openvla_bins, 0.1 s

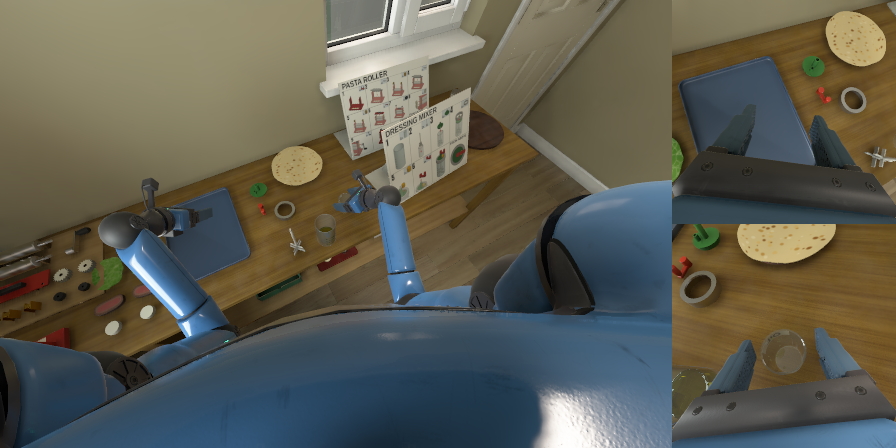R 31 -92 862, -54 -7 84, 64 -68 35, 76. L -418 -36 685, 5 -22 97, 100 7 -3, 70. Base. Camera 782, 0 -46 -89

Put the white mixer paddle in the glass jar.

134 124 113 128 131 130 255 151 134 126 129 137 146 86 128 128 128
